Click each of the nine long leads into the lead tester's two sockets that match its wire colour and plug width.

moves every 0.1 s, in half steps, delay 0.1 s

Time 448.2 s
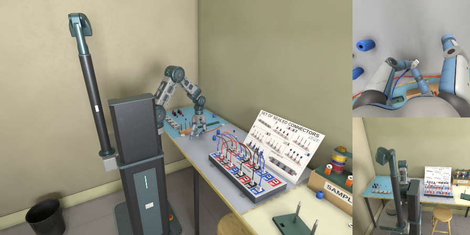C524 R533674564498600498422500563008t500487657i601500654m500514657r398500654e494557537

hold
hold
R499508497t500503499i502500499r499500499
R498514495t500502499i504500498m500494497r497500498
R500514496i505500498m500495497r496500497
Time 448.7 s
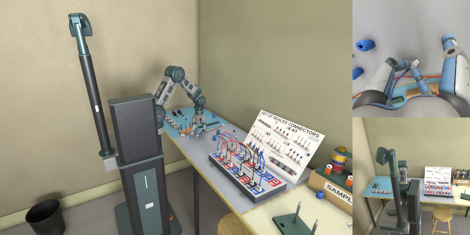C524 R533676564498600497422500563008t500487657i602500653m500514657r398500654e495557538

R501510498i505500497m500495498r495500497
R500508500i505500497m500496498r495500497
R498508499t500502499i505500497r495500497
R498508499
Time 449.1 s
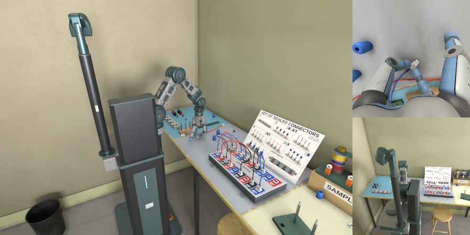C524 R533677564498600498422500563009t500486657i608500650m500514657r392500650e495558538

Ri503500498m500496498r497500498
Ri502500499r497500498
Ri502500499
hold
